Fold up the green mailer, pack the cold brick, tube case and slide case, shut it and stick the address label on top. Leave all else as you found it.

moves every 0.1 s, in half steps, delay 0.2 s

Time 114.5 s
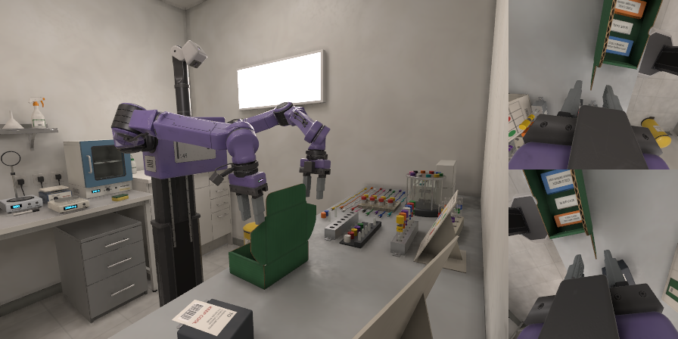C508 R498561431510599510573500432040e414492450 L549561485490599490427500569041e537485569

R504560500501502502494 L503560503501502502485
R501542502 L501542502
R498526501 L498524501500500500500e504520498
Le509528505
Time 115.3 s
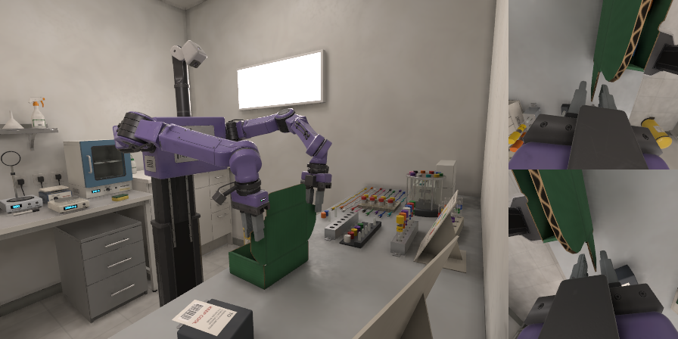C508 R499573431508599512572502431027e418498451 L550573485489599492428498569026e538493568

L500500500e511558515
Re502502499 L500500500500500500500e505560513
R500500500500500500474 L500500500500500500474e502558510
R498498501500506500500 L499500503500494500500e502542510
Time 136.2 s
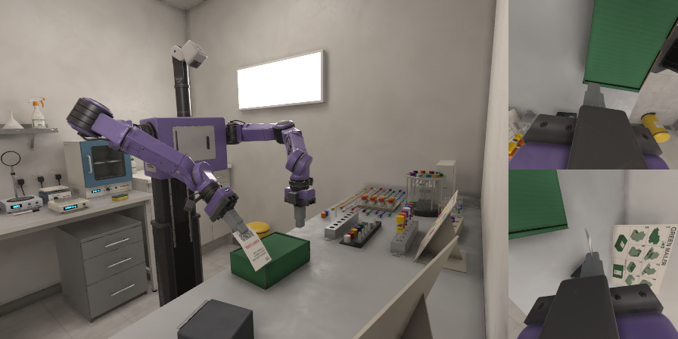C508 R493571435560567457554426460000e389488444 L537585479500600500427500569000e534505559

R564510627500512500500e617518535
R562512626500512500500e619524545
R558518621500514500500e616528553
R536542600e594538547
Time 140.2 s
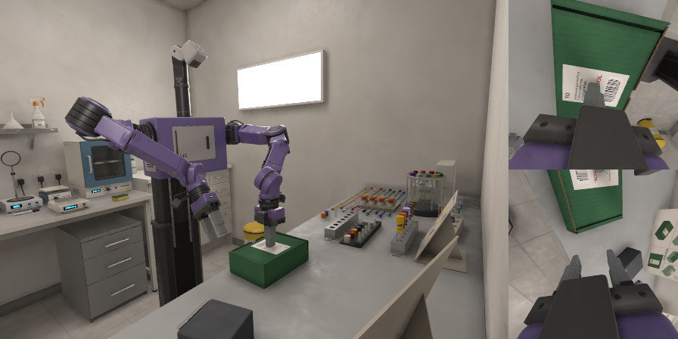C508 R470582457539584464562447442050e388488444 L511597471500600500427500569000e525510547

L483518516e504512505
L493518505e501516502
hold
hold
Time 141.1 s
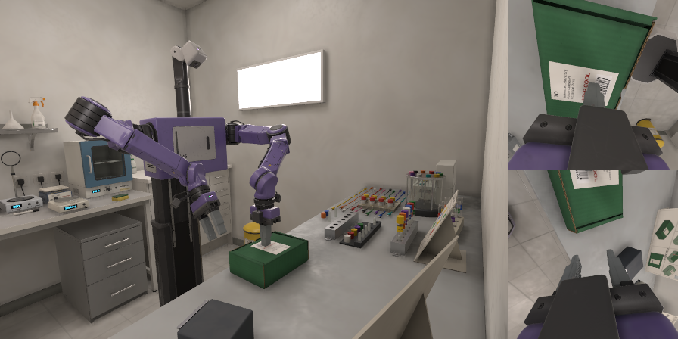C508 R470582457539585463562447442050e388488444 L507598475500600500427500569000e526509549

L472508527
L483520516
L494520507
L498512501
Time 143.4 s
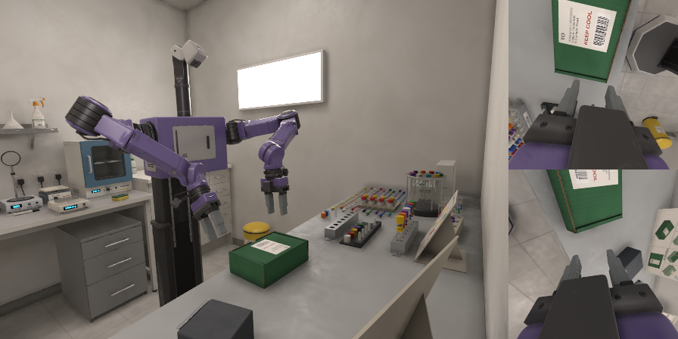C508 R470582457539585464562447442050e388487444 L521576498507599492428511568050e541493574

L513490514499500498500
hold
L502500499
hold
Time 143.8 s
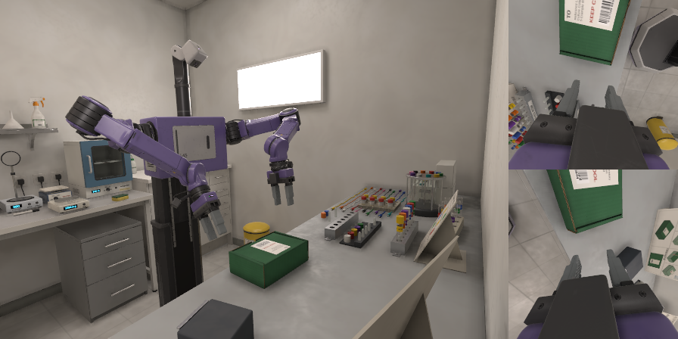C508 R470582457539585463562447442050e388487444 L526572505510599490428514568050e543490586

hold
hold
hold
hold
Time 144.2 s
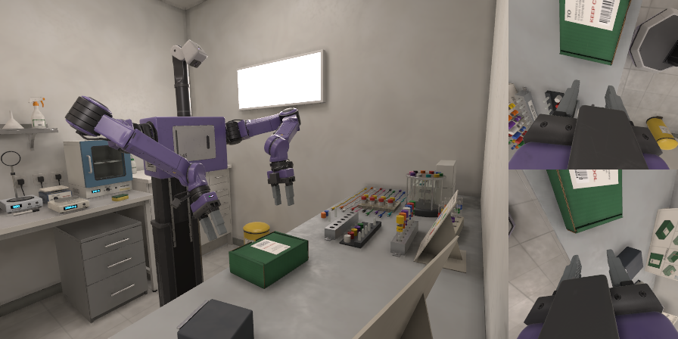C508 R470582457539585463562447442050e388487444 L527572505510599490428514568050e543490586

hold
hold
hold
hold
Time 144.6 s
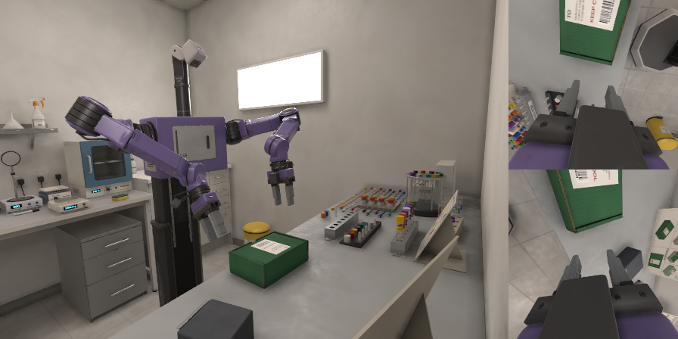C508 R470582457539585464562447442050e388487444 L527572504510599490428514568050e543490586

hold
hold
hold
hold
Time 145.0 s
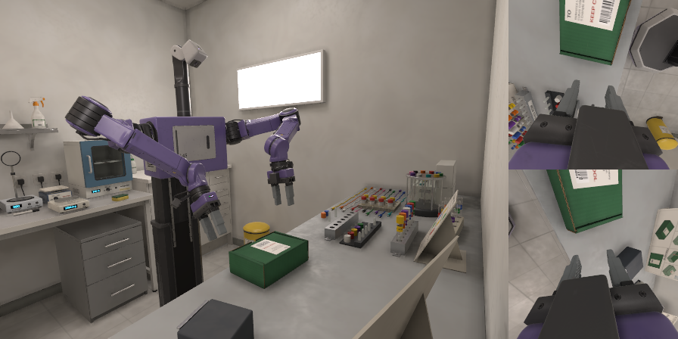C508 R470582457539585463562447442050e388487444 L527572504510599490428514568050e543490586

hold
hold
hold
hold
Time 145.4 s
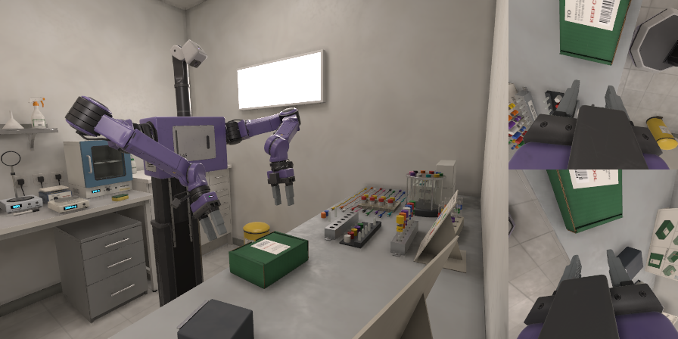C508 R470582457539585463562447442050e388487444 L527572504510599490428514568050e543490586

done
